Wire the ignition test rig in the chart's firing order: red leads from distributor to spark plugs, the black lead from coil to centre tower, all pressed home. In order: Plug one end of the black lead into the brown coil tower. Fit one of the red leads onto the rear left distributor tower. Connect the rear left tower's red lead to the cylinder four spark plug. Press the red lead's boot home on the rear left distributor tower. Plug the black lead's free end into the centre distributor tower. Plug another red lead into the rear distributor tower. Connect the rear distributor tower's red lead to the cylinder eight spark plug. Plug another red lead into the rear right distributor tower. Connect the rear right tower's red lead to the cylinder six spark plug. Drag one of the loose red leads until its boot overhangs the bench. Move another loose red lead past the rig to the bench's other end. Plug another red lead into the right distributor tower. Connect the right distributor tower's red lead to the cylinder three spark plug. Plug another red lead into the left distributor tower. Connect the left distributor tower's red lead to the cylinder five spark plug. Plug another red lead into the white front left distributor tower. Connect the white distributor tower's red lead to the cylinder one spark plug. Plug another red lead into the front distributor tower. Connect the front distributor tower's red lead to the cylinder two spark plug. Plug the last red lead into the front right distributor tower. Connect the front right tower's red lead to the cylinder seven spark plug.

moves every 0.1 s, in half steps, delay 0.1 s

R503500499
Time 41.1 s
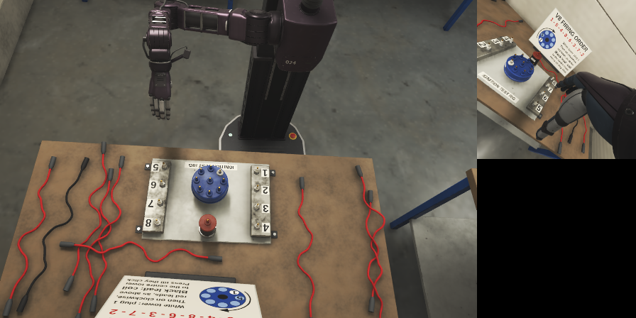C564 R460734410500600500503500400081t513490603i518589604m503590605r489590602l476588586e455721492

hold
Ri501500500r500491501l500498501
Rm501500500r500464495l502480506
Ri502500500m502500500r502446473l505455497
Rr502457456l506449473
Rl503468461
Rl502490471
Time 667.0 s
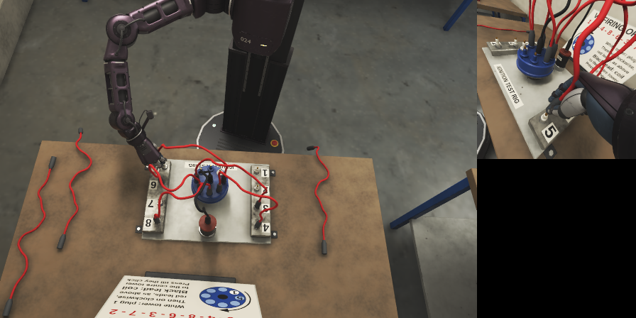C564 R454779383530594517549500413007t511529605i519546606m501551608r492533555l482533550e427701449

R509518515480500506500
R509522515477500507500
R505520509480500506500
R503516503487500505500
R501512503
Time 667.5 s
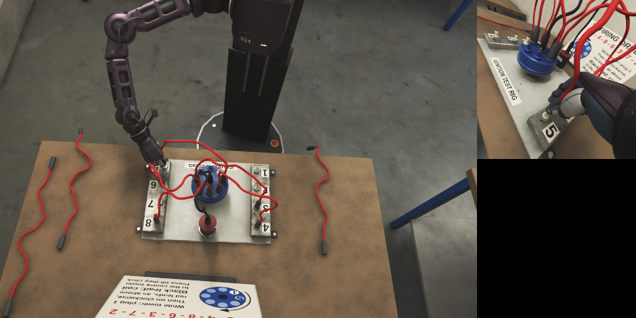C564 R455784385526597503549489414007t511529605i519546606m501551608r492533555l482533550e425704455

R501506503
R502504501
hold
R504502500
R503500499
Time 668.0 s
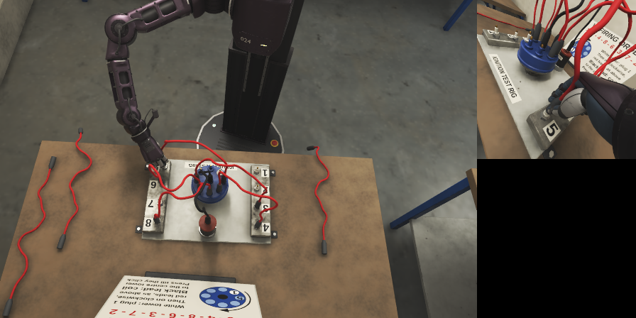C564 R455786385525597501549488414007t511529605i519546606m501551608r492533555l482533550e425706455

hold
hold
hold
R504500500499502502500
R504504500498502504500
R504510502
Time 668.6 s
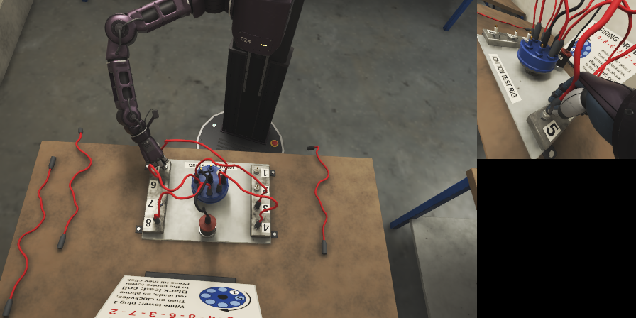C564 R455786385525597501549489414007t511529605i519546606m501551608r492533555l482533550e425706455

R504518502
R502524501
R502524501
R501522503t498506498i498499499
Rt498509497i497499499
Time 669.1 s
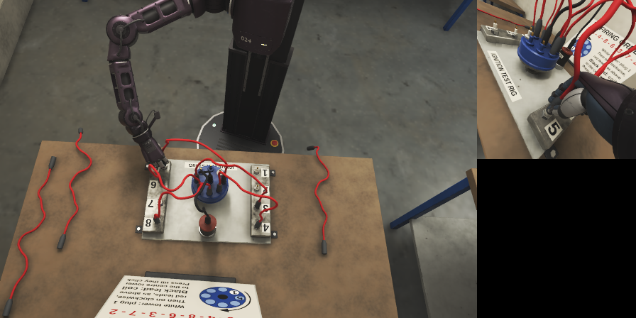C564 R455788385524597500549488413007t512529605i519546606m501551608r492533555l482533550e425707455

Rt499513496
R501512503t500518494i497496498
Rt500523492i498494498
Rt501527490i500492497
hold
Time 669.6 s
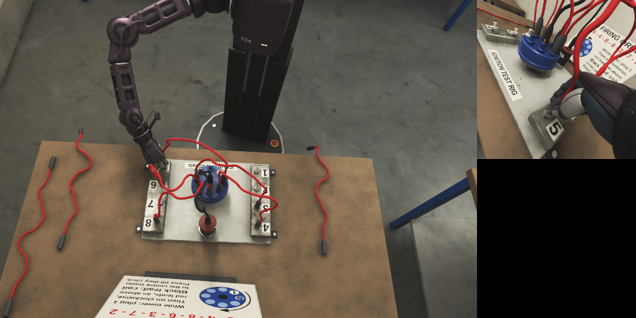C564 R455789385524597500549488414008t512529605i516548606m501551608r492533555l482533550e425708455

hold
hold
R503506499t497506498i501495499
R505500498t497508496i501492498
R505496498t497511495i501490498
R504494502t498517493i500490497
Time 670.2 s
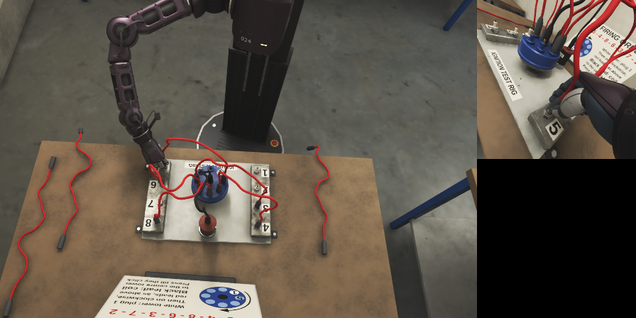C564 R455789385524597500549488413009t512528606i518547606m501550608r492533555l482533550e425708455

Rt499523492i499491497
Rt500527490i497494497
hold
hold
Rt497508498i500502500
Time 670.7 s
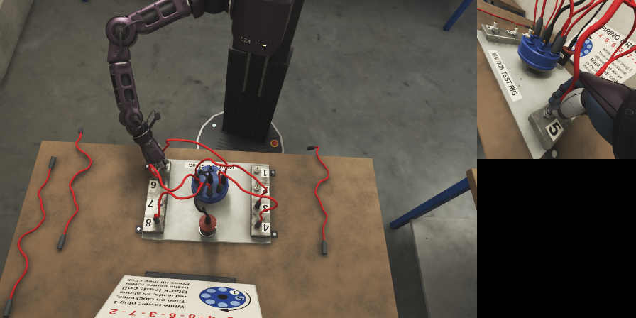C564 R455788385524597501549489413006t512529605i518545605m501551608r492533555l482533550e425707455

Rt498511497
Rt499515496i501503500
Rt500520493i501502499
Rt501522492
Rt500510497i499500500m501494498
R503500499t499499500i499499501m500499500
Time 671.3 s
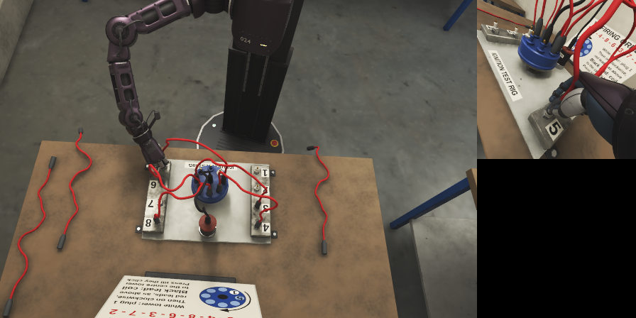C564 R455788386524597501549489413008t512530606i519548605m501552608r492533555l482533550e425707455

R484484491t499496500i499501501m500502500
R452462480t499495500i499503500m499504499
R421446475t500490499i500511499m500510498
R408452485t501488498i501515498m502511498
R417460493t501492499i502511500m502507498
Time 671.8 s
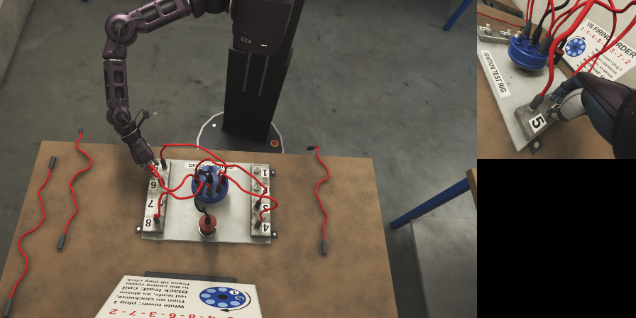C564 R442780381524597501549488413028t512519605i518558605m501561607r492533555l482533550e425705455

R433468498t501497499i502504500m503502498
R454476499m503500499
R476486500t500501500
Rm502500500
R500500500
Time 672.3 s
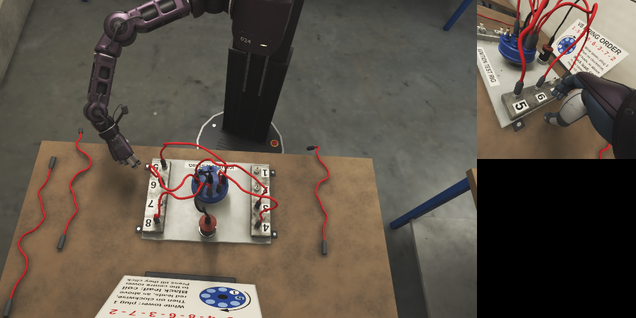C564 R431775381524597501549488413034t512516604i520562605m505563605r492533555l482533550e425704455

hold
hold
hold
R504490526
R505480553
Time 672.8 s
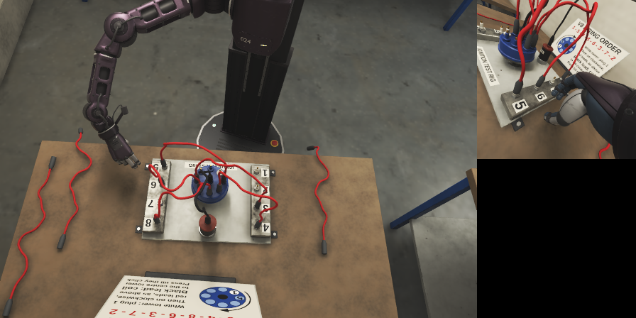C564 R431775382524597501549489413034t512516604i520562605m505563605r492533555l482533550e424704456

R503472580
R503466596
R503462605
R506462608
R505460610
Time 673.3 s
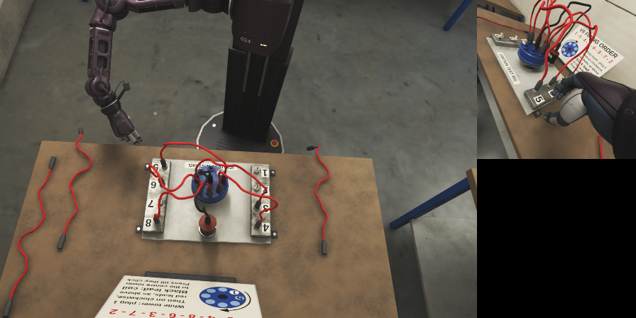C564 R431768402523597500549488413034t512516604i520562605m505563605r492533555l482533550e417697475

R505462610
R505462610
R504462612
R503460611
R504464603
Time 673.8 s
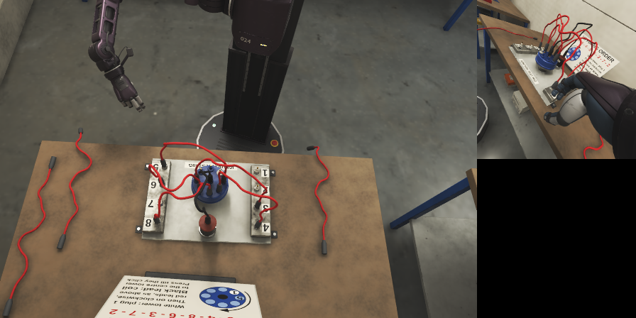C564 R432759429523597500548488413034t512516604i520562605m505563605r492533555l482533550e418696506

R504476570
R503490528503498499500
hold
hold
hold
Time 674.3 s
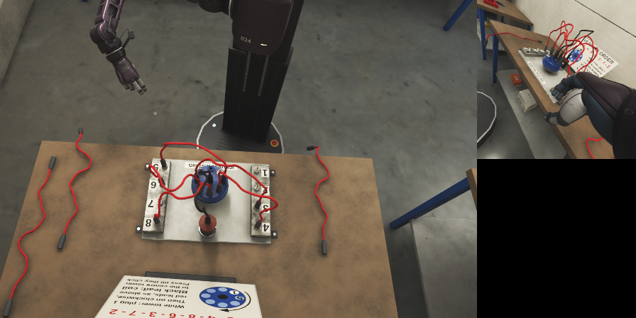C564 R432755441524597501549489414034t512516604i520562605m505563605r492533555l482533550e424698521

hold
hold
Re496482498
Re494474493
Re494472493
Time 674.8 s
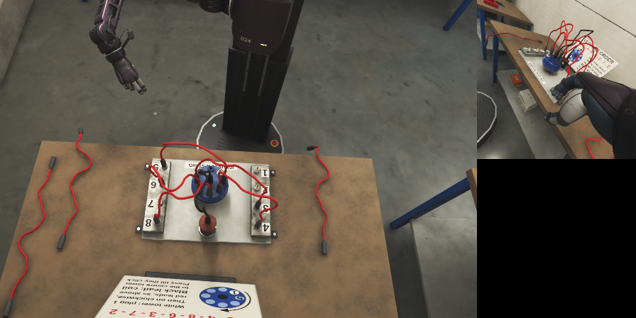C564 R432755441524597501549489414034t512516604i520562605m505563605r492533555l482533550e423697521

hold
hold
Re498476495
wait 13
B500501500
B499504500
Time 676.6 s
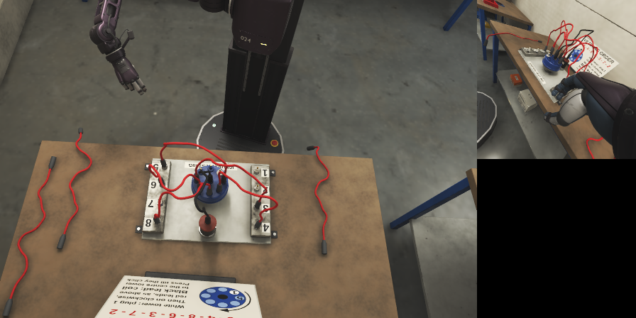C564 R432755441524597501549489414034t512516604i520562605m505563605r492533555l482533550e423694520

B498510500
R504498500 B497516500
B496523500
B494528500
B493534500
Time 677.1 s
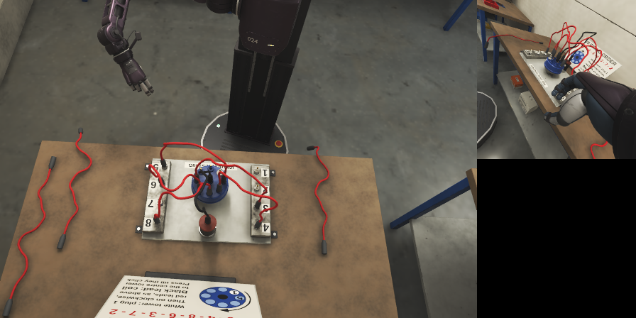C564 R441755440524597501549489414034t512516604i520562605m505563605r492533555l482533550e432694519

B492539501
B492544501
B491549500
B490553500
B489556500
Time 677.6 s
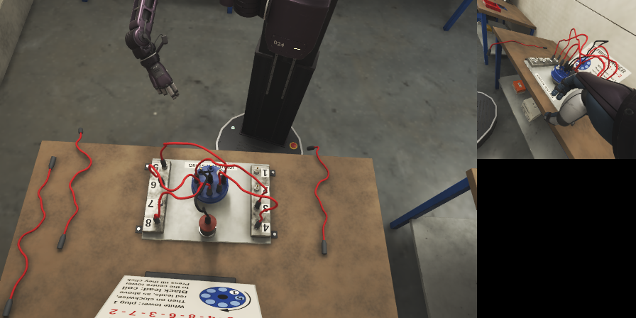C564 R463755438524597501549489414034t512516604i520562605m505563605r492533555l482533550e451694517

B488560500
B487564500
B487568501
B486571501
B486571500
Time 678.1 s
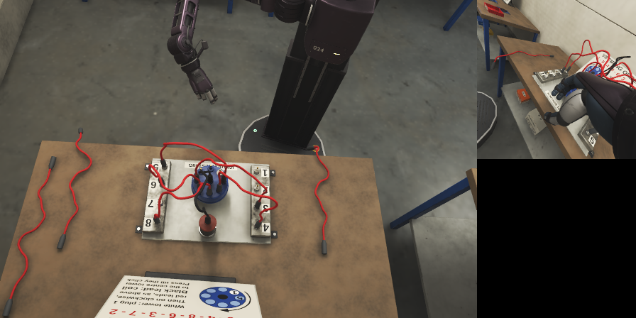C564 R497755435524597501549489414034t512516604i520562605m505563605r492533555l482533550e484694514

B486573500
B486574501
R501500498 B485574501
B485575500
B486574500
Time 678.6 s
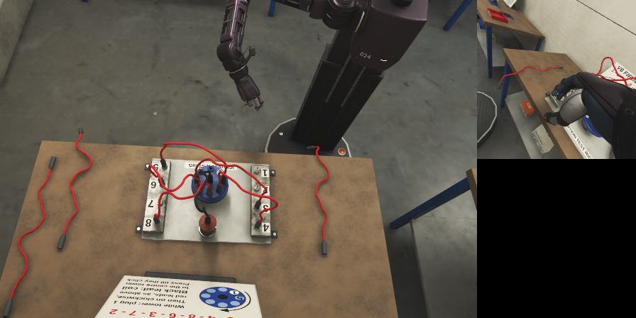C564 R541755431524597501550489414034t512516604i520562605m505563605r492533555l482533550e531694509

B486573501
B486571501
B486570500
B487567500
B488563500
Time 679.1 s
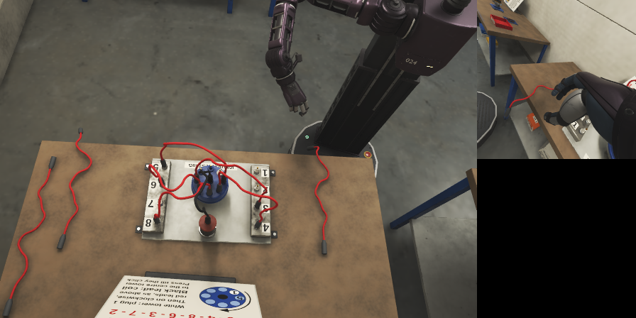C564 R575755428524597501550489414034t512516604i520562605m505563605r492533555l482533550e562694507

B488560500
B489556501
B490552501
B491548500
B492542500
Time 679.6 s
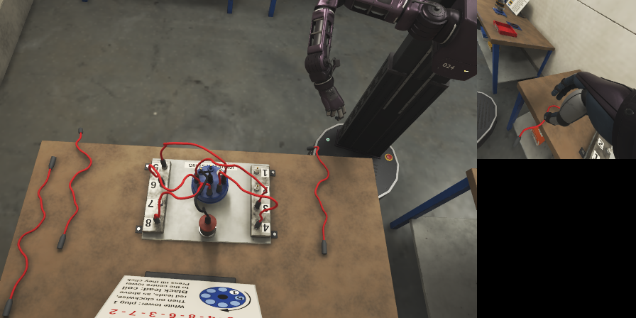C564 R609755424524597501550489414034t512516604i520562605m505563605r492533555l482533550e599694503

B493537500
B494533500
B495527500
B496520500
B497514500
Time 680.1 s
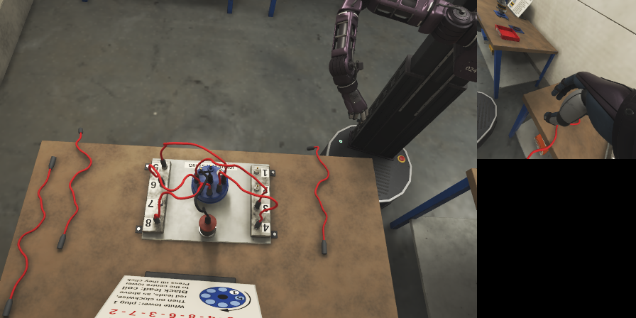C564 R625755423524597501550489414034t512516604i520562605m505563605r492533555l482533550e615694502

B498509500
hold
hold
hold
hold
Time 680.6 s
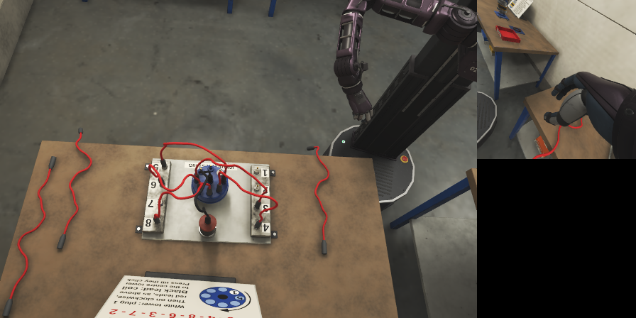C564 R627755423524597501550489414034t512516604i520562605m505563605r492533555l482533550e618694501

hold
hold
hold
hold
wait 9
R487524509506514505500
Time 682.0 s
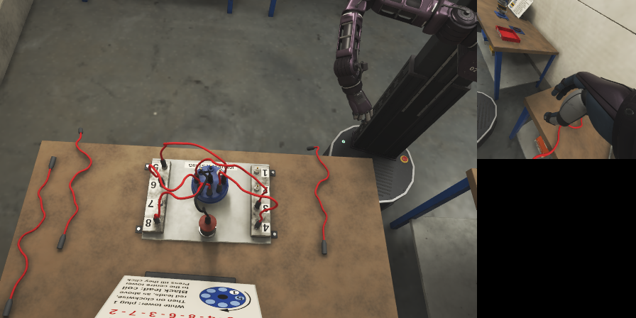C564 R627755423524597501550489414034t512516604i520562605m505563605r492533555l482533550e618694501

R473546521512528512500
R468556527515534516500
R469554525513536515500
R471550524513536515500
R472548523511538514500
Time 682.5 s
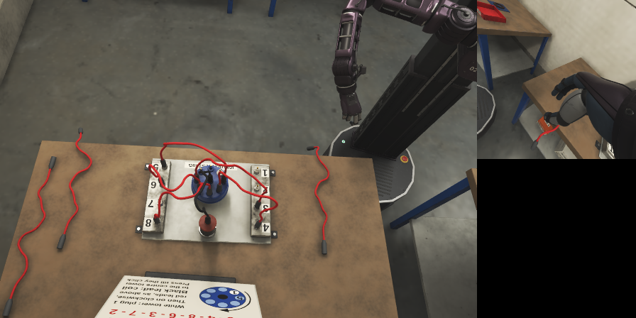C564 R620766428516599506528501404034t512516604i520562605m505563605r492533555l482533550e619692504

R473546521510538516500
R473544521508538517500
R477542518506536516500
R478542519504538515500
R478542519504538515500e505532513
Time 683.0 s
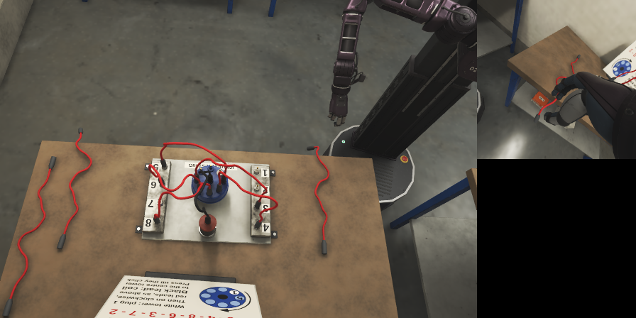C564 R613778434506599510496510401034t512516604i520562605m505563605r492533555l482533550e619692504

R478542519505542518500e483476459
R482542516508548526500
R487554514509556533500e447402283
R485566513509564539500e455454313
R476584524512576545500
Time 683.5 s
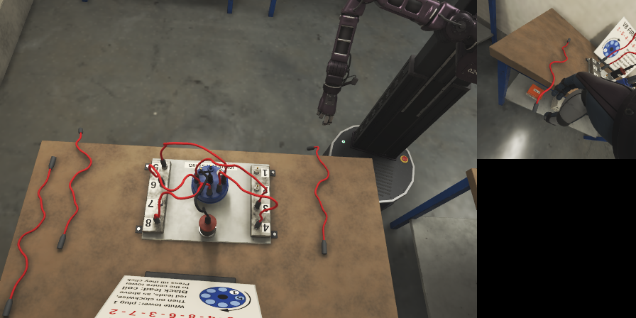C564 R607780437510599504480505402034t512516604i520562605m505563605r492533555l482533550e617681496

R471628540520584548500
R460642559523592550500
R456646579525594546500
R456636592523590541500
R470608576514574533500e554684604
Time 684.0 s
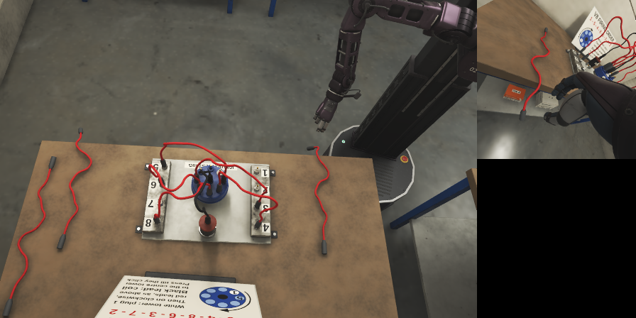C564 R603793433493600498450494414034t512516604i520562605m505563605r492533555l482533550e613690485

R493576525498550523500
R512562479488534521500
R517562466489530519500
R516544470492520514500
R511524481494510508500
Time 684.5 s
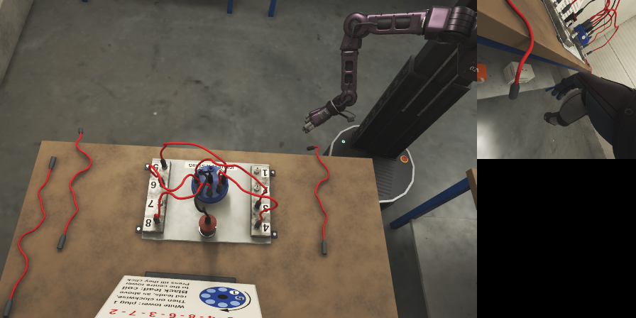C564 R599814441474596508418482446034t512516604i520562605m505563605r492533555l482533550e627729500

R504508491
R500504496
hold
hold
hold
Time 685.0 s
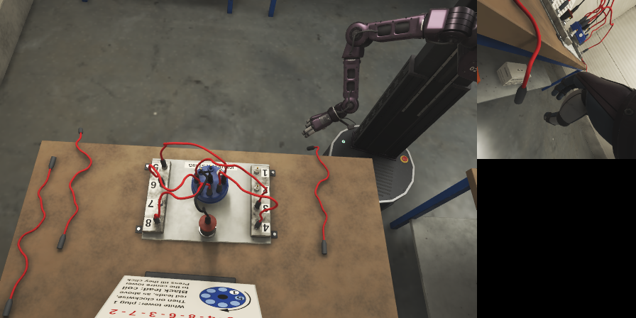C564 R600817439471595506416478450034t512516604i520562605m505563605r492533555l482533550e631736499

hold
hold
hold
R501500498
R500500496
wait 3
R500524485495502487500
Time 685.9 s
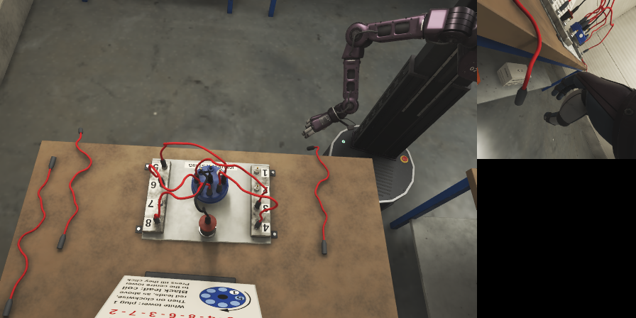C564 R599817438471595506417478450034t512516604i520562605m505563605r492533555l482533550e631736499

R501546468492504474500
R507552455490504469500
R514540454493504473500
R518528460495502482500
R517518468497500492500
